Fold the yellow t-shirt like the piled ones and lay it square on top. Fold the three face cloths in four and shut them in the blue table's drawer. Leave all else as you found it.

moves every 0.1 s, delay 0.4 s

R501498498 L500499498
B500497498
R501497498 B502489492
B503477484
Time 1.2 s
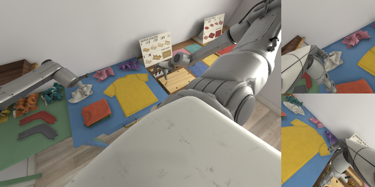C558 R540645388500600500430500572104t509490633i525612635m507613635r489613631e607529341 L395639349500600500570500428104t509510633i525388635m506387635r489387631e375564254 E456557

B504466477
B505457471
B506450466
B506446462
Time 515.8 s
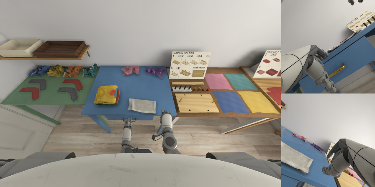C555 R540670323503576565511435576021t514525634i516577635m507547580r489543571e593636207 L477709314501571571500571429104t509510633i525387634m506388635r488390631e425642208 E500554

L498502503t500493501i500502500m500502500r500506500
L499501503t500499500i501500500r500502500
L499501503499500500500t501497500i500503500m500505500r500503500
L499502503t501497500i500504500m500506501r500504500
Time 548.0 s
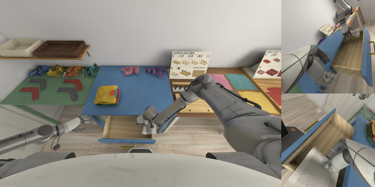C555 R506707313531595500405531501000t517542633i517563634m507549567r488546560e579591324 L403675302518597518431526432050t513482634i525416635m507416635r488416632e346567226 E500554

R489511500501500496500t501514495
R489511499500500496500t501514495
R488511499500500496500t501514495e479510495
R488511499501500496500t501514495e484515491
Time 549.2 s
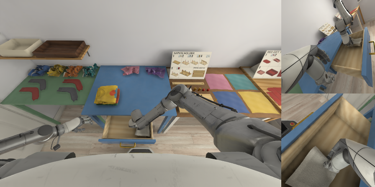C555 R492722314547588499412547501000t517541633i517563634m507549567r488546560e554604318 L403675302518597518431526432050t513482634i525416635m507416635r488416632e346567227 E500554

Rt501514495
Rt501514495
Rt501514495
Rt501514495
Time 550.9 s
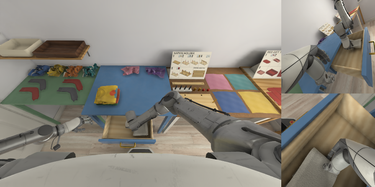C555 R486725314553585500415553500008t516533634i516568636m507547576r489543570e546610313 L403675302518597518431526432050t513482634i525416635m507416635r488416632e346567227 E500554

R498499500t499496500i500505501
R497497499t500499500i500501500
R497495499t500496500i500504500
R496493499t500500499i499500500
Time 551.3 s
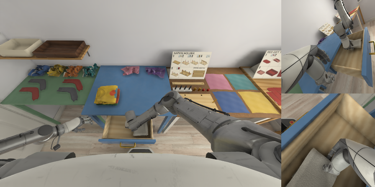C555 R486725314553585500415553500011t515531634i516570635m507546579r489543571e545609313 L403675302518597518431526432050t513482634i525416635m507416635r488416632e346567227 E500554

R495492499t500497500i500504500
R495491499t500499500i500501500
R495491499t499496500i500504500
R495491500
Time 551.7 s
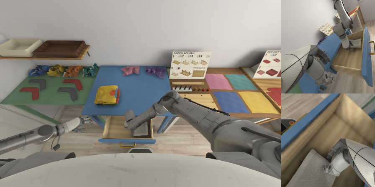C555 R484724314553585500415553500016t515528634i517573635m507547580r489543571e544609313 L403675302518597518431526432050t513482634i525416635m507416635r488416632e346567227 E500554

R497494499
hold
R501499499
hold
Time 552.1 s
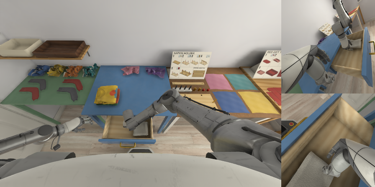C555 R481721314553585500415553500020t514525634i516576636m507547580r489543571e544607314 L403675302518597518431526432050t513482634i525416635m507416635r488416632e346567227 E500554

R501497500 Lt500499500i500501500m500502500r500501500
R502482500501502503500 L503496500t500496500i500502500
R503465500502503507500e525481518 L504494502t500499500i500501500m500501500
R504456502502503509500 L506492503t500498500i500501500m500501500r500502500
R506455502501503509500 L506491503t500492499i499505500m500503500r500504500
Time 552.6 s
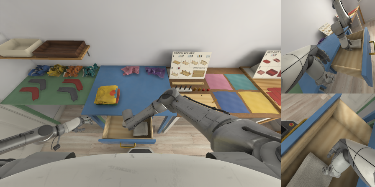C555 R481720314553585500415553500023t514524634i516578636m507547580r489543571e543607315 L403675302518597518431526432050t513482634i525416635m507416635r488416632e346567227 E500554

R507455503501504508500 L505491503t500498500i500503500
R507455504501504509500 L505492502t500496500i500503500
R509460507502507509500 L505492502t500502500m500501500
R511466510503510508500 L504492502t500501500
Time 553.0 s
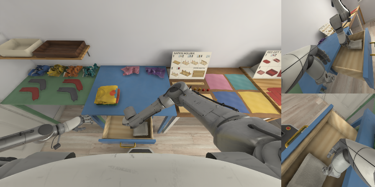C555 R481706314544590500411544505023t514524634i516578636m507547580r489543571e552601321 L404673303518597518431526432046t514480634i525418635m507418635r488417632e346564230 E500554

R516470515503513507500 L504493502
R519472521503514507500e537491498 L504494502
R522474525503514507500e537490496 L504494502
R524476529503514507500e536491494 L503494502
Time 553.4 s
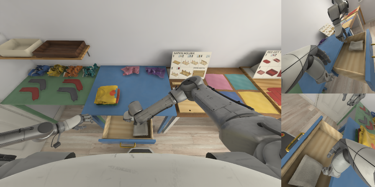C555 R484688317533595499406532514023t514524634i516578636m507547580r489543571e568594324 L406669304518597518431526432039t514476634i525422635m506421635r488420632e345559235 E500554

R525478531503514507500 L503495501
R525480532503513506500 L504495501
R524482533503513506500 L504494501
R523484534503514507500 L503494501
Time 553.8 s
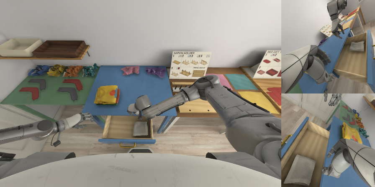C555 R491677326522597498408522534023t514524634i516578636m507547580r489543571e584590323 L407667305518597518431526432040t514477634i525422635m506421635r488420632e345556239 E500554

R521486535503515506500 L503494501
R518487535502516504500e512497494 L503494501
R516489536502516503500e506497498 L503495502
R516490538502517502500e503497500 L503495502
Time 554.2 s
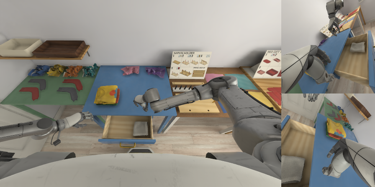C555 R500669340513599499415512552023t514524634i516578636m507547580r489543571e598587319 L408665306518597518431526432040t514477634i525422635m506421635r488420632e344554241 E500554

R516491539501517502500 L503494501
R515490540501516502500 L503493501
R514491539502516502500 L504495501
R513492538502517502500 L504495501
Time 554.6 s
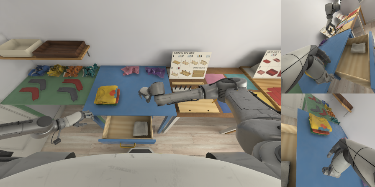C555 R507664356506600499429505570023t514524634i516578636m507547580r489543571e604586316 L409663307518597518431526432040t514477634i525422635m506421635r488420632e344552243 E500554

R511495535502517502500e490503504 L503494501
R509496533502516502500 L503494501
R507497534502516502500 L503493502
R507499536502516501500 L504492502
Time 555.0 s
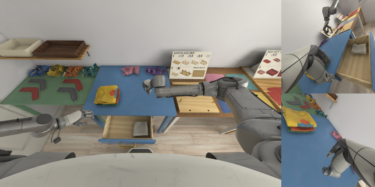C555 R513660373503600499448502586023t514524634i516578636m507547580r489543571e604586316 L410661308518597518431526432040t514477634i525422635m506421635r488420632e345550245 E500554

R507502537502517500500 L505491503
R505503536503517500500e473507508 L505491503
R503506531503517500500e470508508 L505491503
R502507526503516500500 L505491502
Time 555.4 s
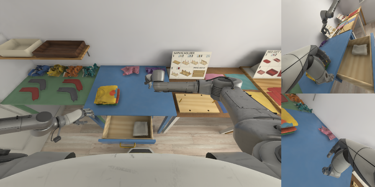C555 R517659389500600500470500596023t514524634i516578636m507547580r489543571e600587318 L411659309518597518431526432040t514477634i525422635m506421635r488420632e345548247 E500554

R502506515502510500500 L504493501
hold
hold
hold
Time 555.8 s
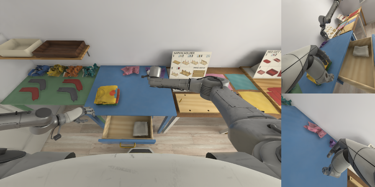C555 R519662404500600502495498600023t514524634i516578636m507547580r489543571e589590321 L413655311518597518431526432040t514477634i525422635m506421635r488420632e345545249 E500554

hold
hold
hold
L504500501500501499500
